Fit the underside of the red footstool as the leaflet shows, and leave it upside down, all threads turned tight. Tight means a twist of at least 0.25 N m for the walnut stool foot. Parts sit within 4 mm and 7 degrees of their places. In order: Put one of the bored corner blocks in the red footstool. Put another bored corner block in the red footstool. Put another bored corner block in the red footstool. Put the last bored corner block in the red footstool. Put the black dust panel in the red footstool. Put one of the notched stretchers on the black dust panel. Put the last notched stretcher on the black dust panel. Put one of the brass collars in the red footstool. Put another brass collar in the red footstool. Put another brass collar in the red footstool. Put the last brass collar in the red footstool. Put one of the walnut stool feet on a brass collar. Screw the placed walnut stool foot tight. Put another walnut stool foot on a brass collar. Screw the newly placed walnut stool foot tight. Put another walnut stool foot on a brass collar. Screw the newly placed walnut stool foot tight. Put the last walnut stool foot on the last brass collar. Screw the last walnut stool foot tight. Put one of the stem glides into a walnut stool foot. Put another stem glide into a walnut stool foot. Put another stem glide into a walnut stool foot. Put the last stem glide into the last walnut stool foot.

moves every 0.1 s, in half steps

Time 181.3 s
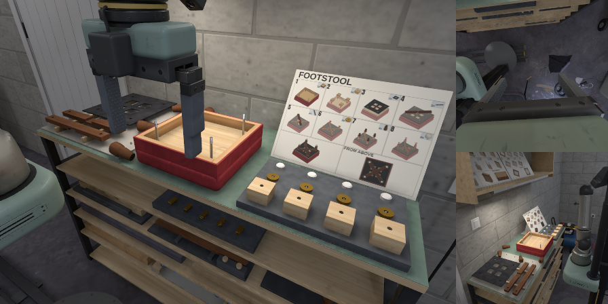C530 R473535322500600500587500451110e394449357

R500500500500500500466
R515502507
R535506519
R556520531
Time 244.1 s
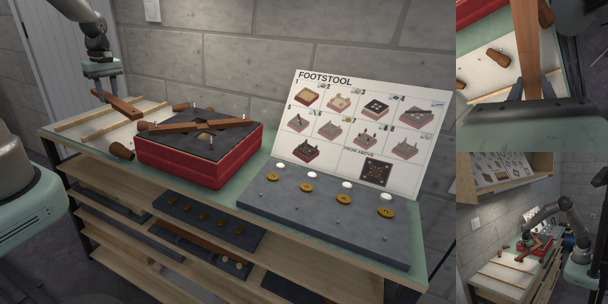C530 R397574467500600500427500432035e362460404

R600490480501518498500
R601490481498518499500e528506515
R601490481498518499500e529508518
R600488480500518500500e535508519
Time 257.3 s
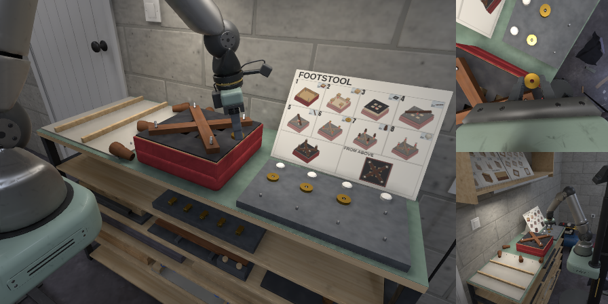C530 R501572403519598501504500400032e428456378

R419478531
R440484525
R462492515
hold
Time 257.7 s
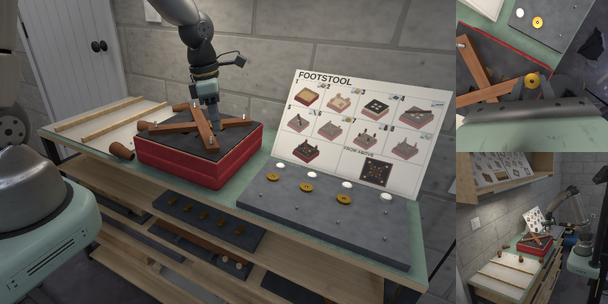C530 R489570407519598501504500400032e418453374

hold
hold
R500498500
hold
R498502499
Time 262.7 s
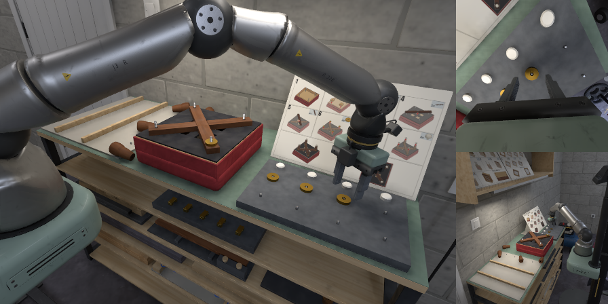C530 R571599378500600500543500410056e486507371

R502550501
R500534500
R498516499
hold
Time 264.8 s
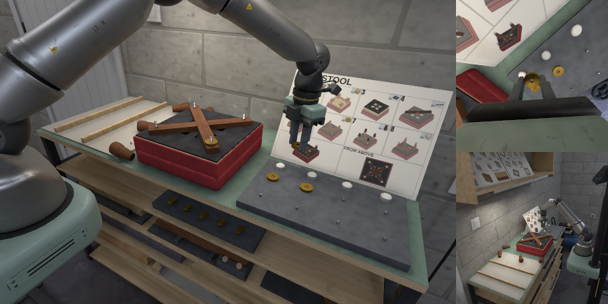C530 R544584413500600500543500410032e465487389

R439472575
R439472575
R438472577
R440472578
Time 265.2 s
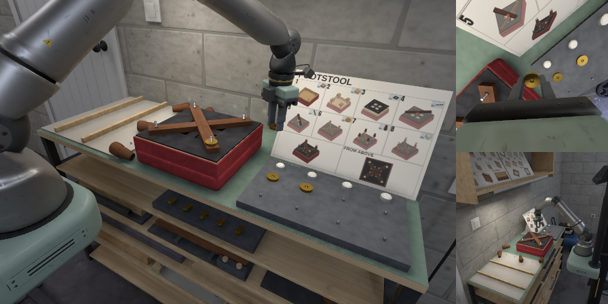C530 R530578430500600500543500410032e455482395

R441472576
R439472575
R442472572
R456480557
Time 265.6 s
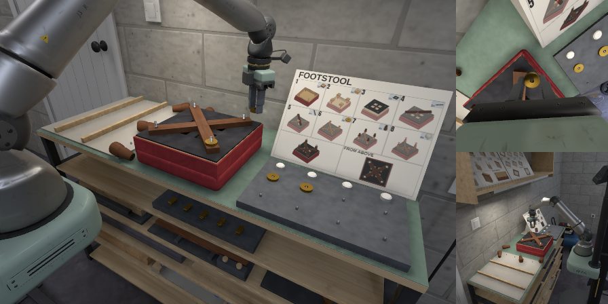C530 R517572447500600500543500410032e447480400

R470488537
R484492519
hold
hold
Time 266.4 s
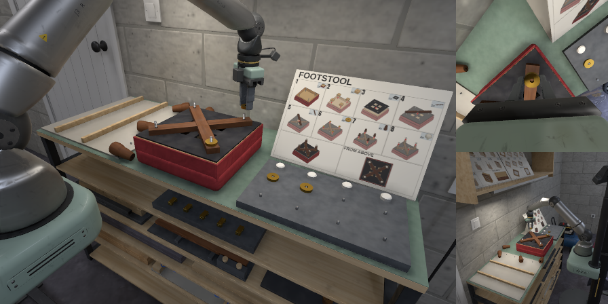C530 R511573451500600500543500410032e444479402

R495522497
R498518499
R500516500
R501516498
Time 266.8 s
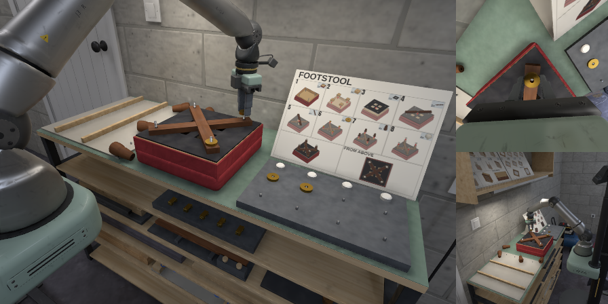C530 R510577451500600500543500410032e444480402

R501518498
R500520500
R499518502
R499510502
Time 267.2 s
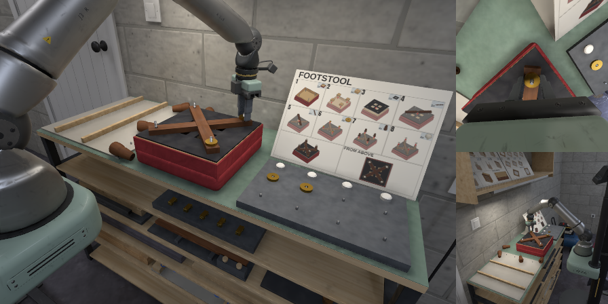C530 R510582451500600500543500410032e445481403

hold
R500500500
hold
R500500500500500500524
hold
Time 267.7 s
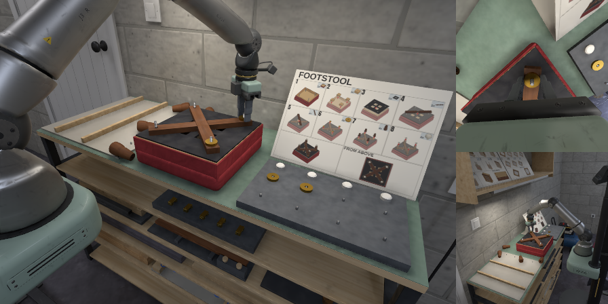C530 R510582451500600500543500410050e445482403

hold
hold
R501494498
R503466495
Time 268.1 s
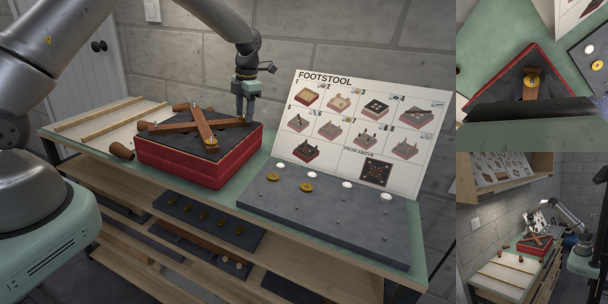C530 R510581450500600500543500410056e445481403

R509440486500498500500
R527452460500488500500
R545486432500480500500e521486470
R556514418502476501500e531496470
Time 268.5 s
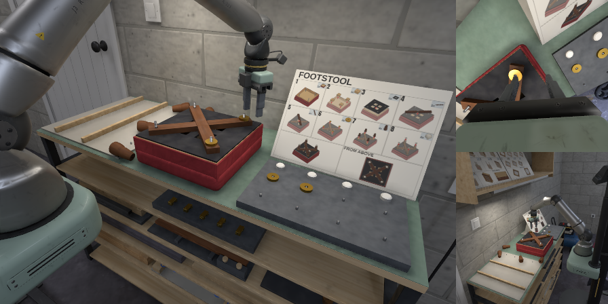C530 R517573439500600500553500415056e446477397

R556530418500476500500e540504470
R557538416500476500500e545510470
R556538418500476500500e546512468
R555538415500476500500
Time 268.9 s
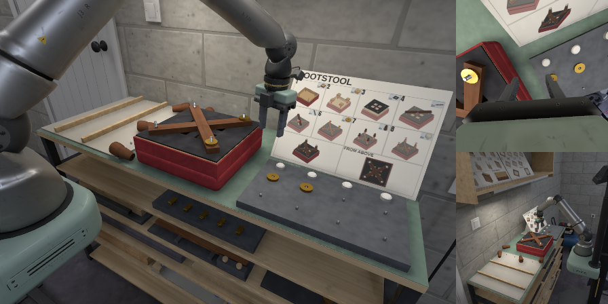C530 R530581421500600500568500427056e456479390

R556538418500476500500
R556540418500476500500
R556540418500476500500
R556536418501478498500
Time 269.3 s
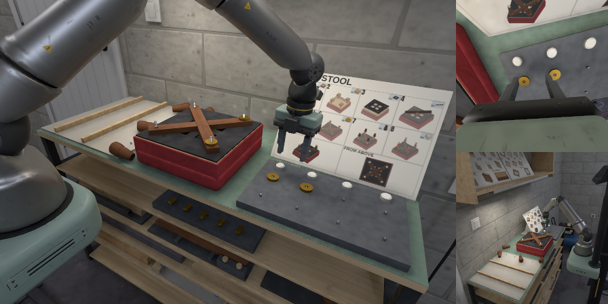C530 R542590402499600500580501441056e467484382

R551534422501478498500
R539528439500482500500
R527520460500488500500
R514510480
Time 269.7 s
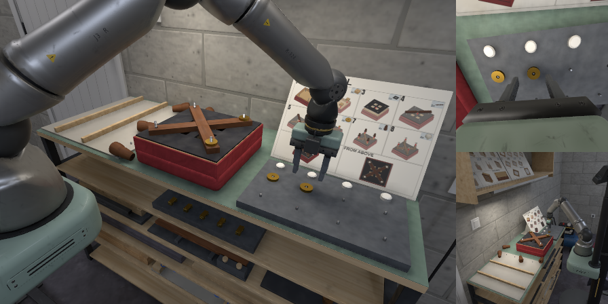C530 R549596391499600501587501450056e475489375

hold
hold
R500500500
R500504500
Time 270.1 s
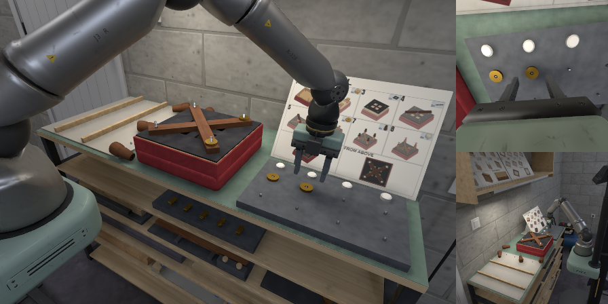C530 R550596390500600501587501451056e475489374

R500526500
R499548502
R500546500
R498532499
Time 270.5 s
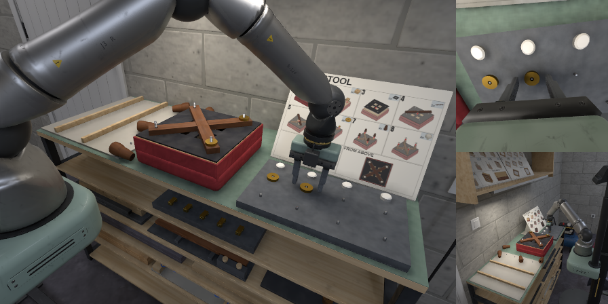C530 R550605390499600500587501450056e478493375

R500516500
hold
R500500500
hold
R500500500500500500460
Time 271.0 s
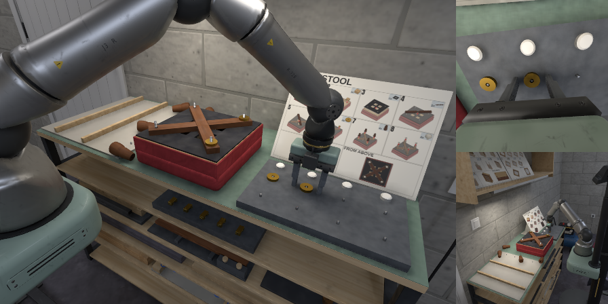C530 R550606390500600501587501450056e478494375

R500500500500500500460
R500500500500500500460
R500500500500500500490
R498494499500500500490
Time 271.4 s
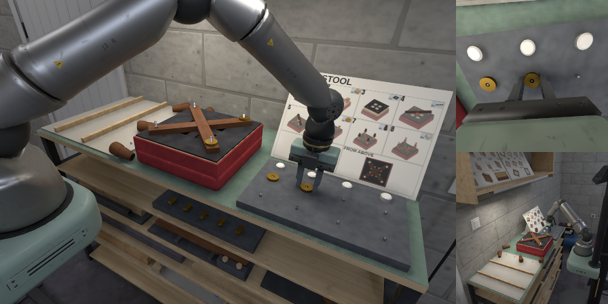C530 R550606390500600501587501450033e478494375

R495466502500500500490
R489434506
R466424515
R438432524
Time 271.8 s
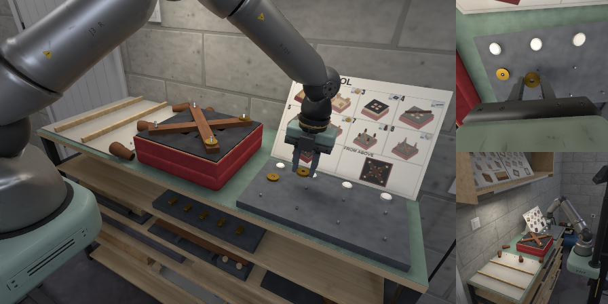C530 R544593392500600501587500451033e472486375

R419450533
R408468537
R405476540
R405474540
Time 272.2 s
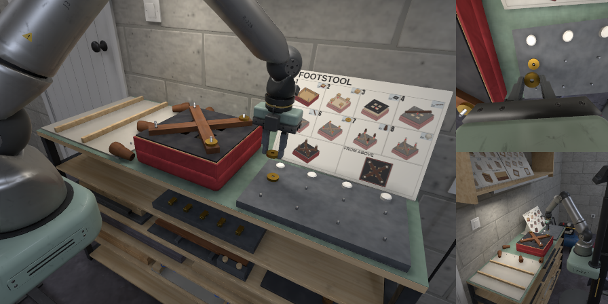C530 R524585401500600501587500450033e458472377

R405474540e432458513
R405476540
R405476540
R405476538
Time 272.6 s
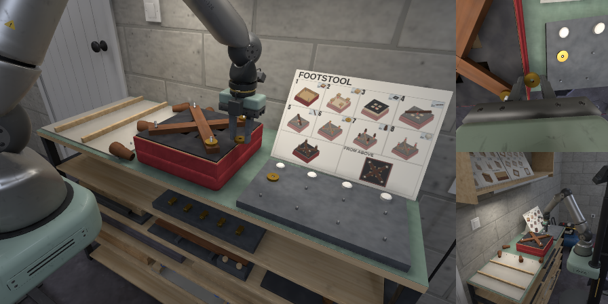C530 R502579410500600501587500450033e443463378

R405476540
R405474540
R405474540
R405476540
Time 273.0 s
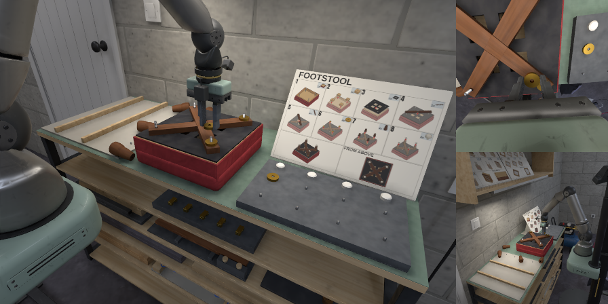C530 R484574417500600501587500450033e429456376

R405476540
R405476540
R405476540
R406476540
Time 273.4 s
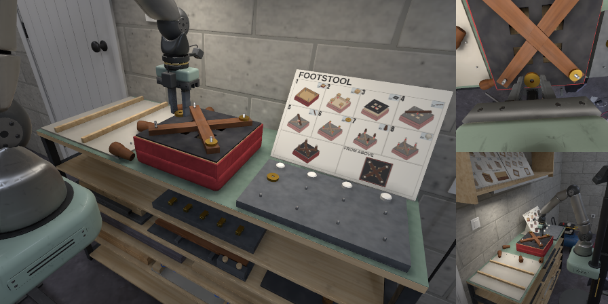C530 R460568428500600501587500450033e418452373

R407480539
R411486536
R441510523
R473530512
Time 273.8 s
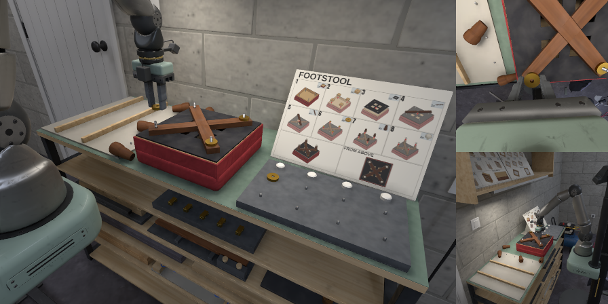C530 R444568434500600500587500450033e412451372

R491524505
hold
hold
hold
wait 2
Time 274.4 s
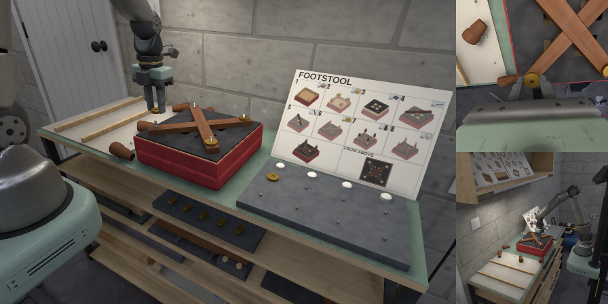C530 R443570434500600501587501450033e413452374

R496516489
R491530481
R493528486
R498522495
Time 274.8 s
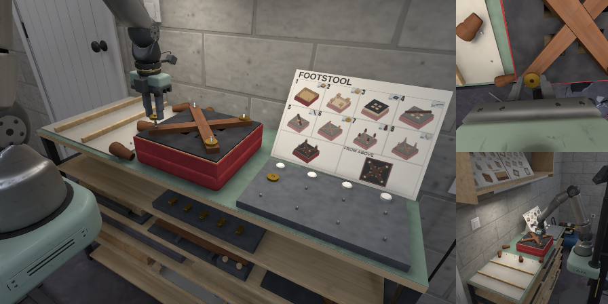C530 R442575432500600501587501450033e413452375

R500522500
R500522500
R500522500
R500522500
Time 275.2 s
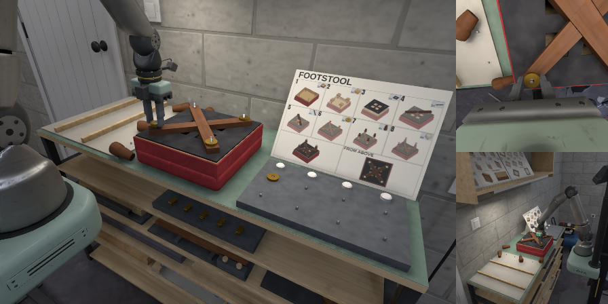C530 R442580432500600501587501450033e414454378

R500514500
hold
hold
R500500500500500500523
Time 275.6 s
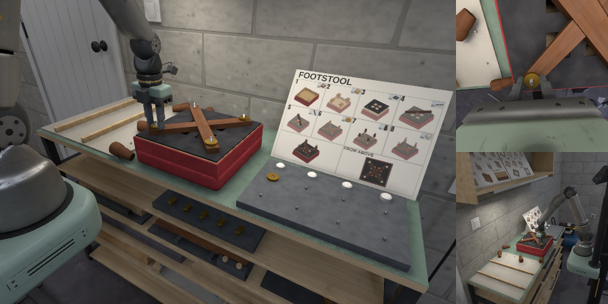C530 R442582432500600501587501450033e415454379

hold
hold
hold
R503482499
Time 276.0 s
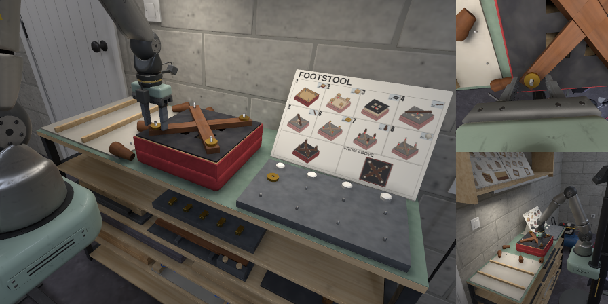C530 R442582432500600501587501450056e415454379

R505450498
R523436493
R554446483
R581468473
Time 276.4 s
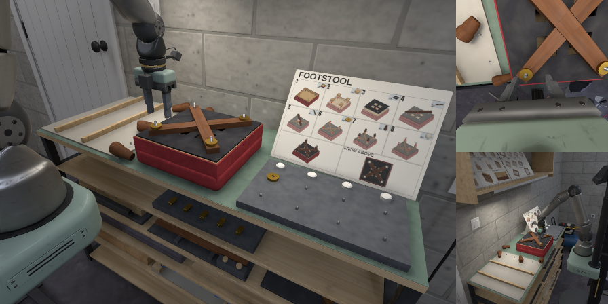C530 R448570430500600501587501450056e414451371

R592490468498500499500
R595506467
R597510468
R597508468
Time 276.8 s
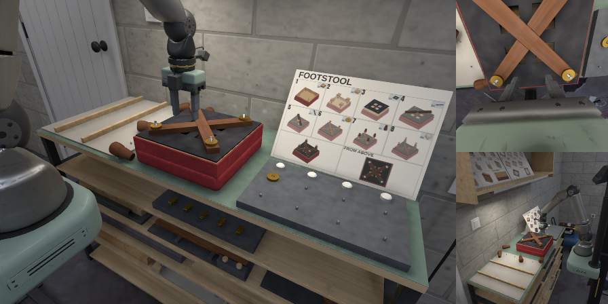C530 R469570422500600500587500450056e421453373

R597508468
R597510468
R597510468
R597508468
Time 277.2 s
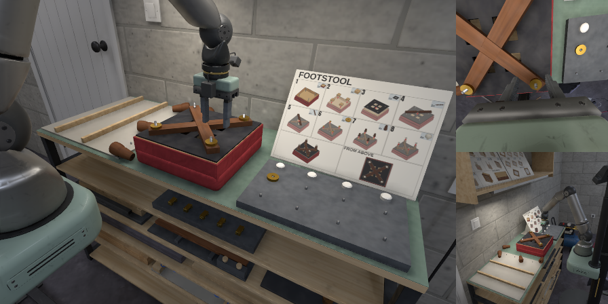C530 R491572415500600500587500450056e432457376

R597508468
R597508468
R597510468
R592520468
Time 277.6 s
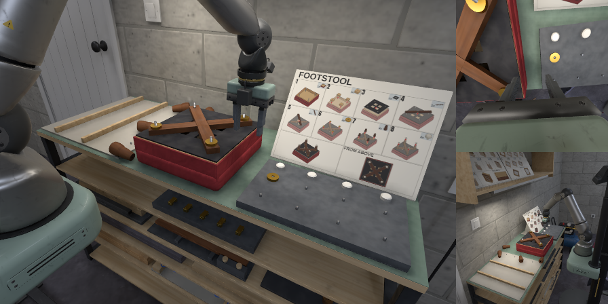C530 R513574407500600500587500450056e445464377

R586536471
R573556476
R550576483e553550518
R528578491
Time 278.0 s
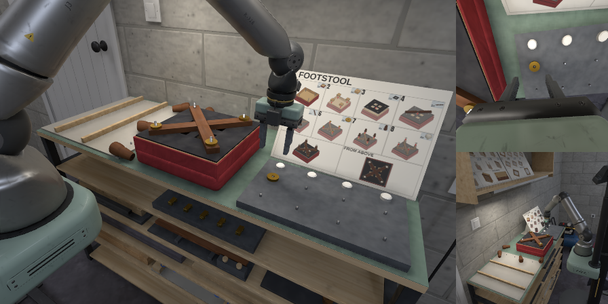C530 R528586402499600500587500450056e459474379

R511562496
R503538499
hold
R499502502
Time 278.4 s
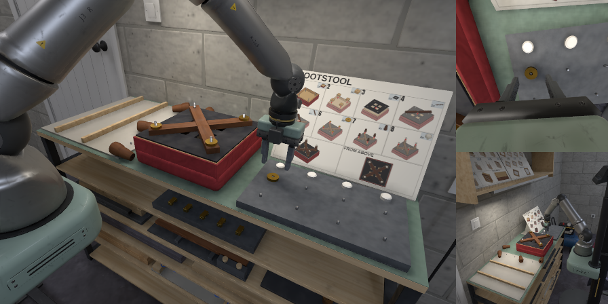C530 R530595401500600500587500450056e463479381

hold
hold
R496528498
R495552497
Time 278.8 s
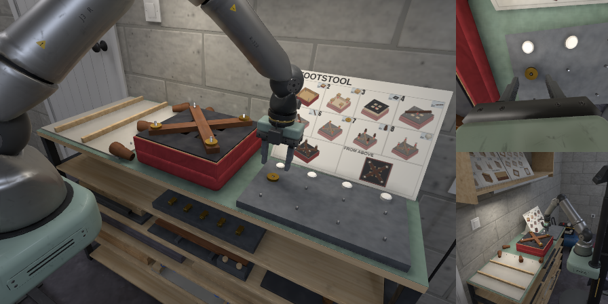C530 R530596401500600500587500450056e464480381

R496552498
R498534499
R498518499
hold
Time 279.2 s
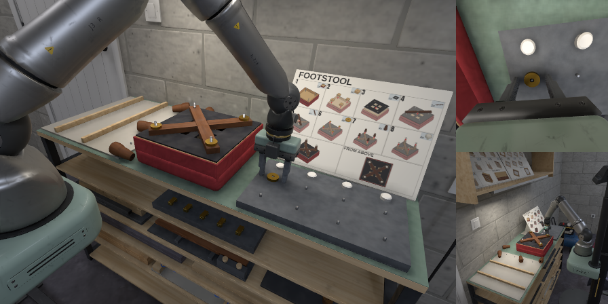C530 R529606401500600500587500450056e467484383

R500500500
hold
R500500500500500500460
R500500500500500500460
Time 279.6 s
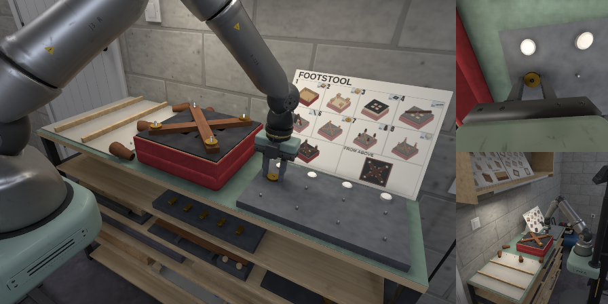C530 R529606401500600500587500450035e467484383

R500500500500500500465
hold
R500494500
R500466500
R498434504
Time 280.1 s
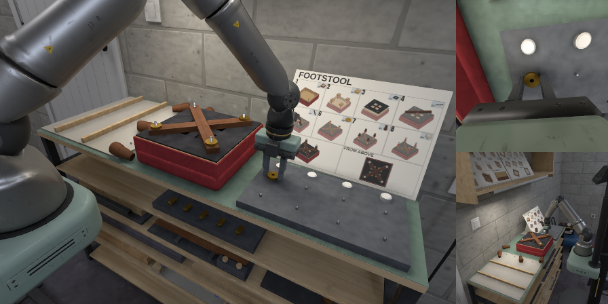C530 R529603401500600500587500450033e465482382

R489414515
R479408526
R465416541
R455432554
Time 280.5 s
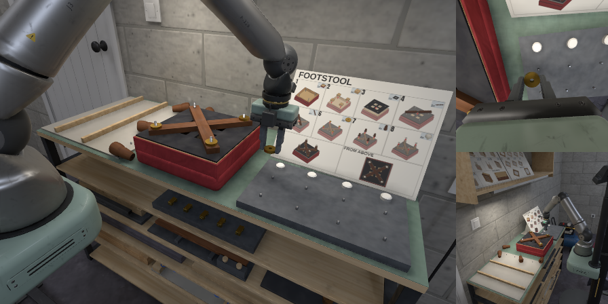C530 R524584407500600500587500450033e455472381

R447452568
R441470576
R435482578
R435490578
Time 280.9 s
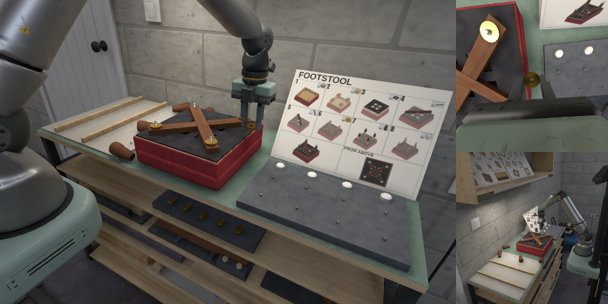C530 R511576423500600500587500450033e445468385

R436492581
R436492581
R434492580
R434492580
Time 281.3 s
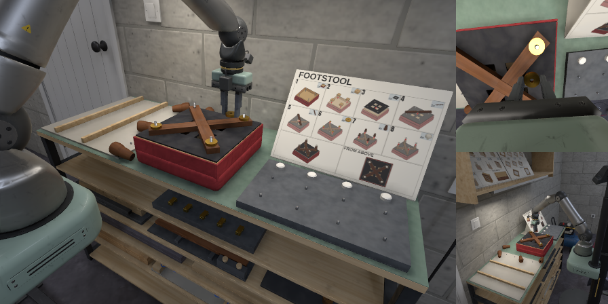C530 R497574441500600500587500450033e438468391

R436492581
R436492581e465510537
R434492580
R434494580
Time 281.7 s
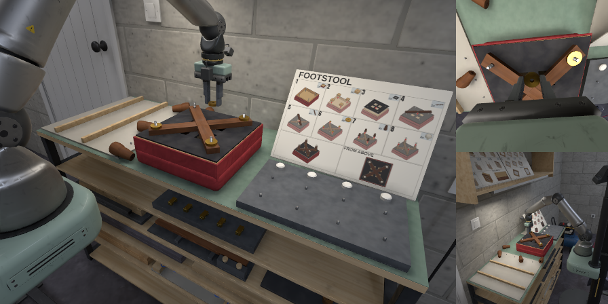C530 R482572459500600500587500450033e431470399

R437492579
R440492573
R451494559
R468496540
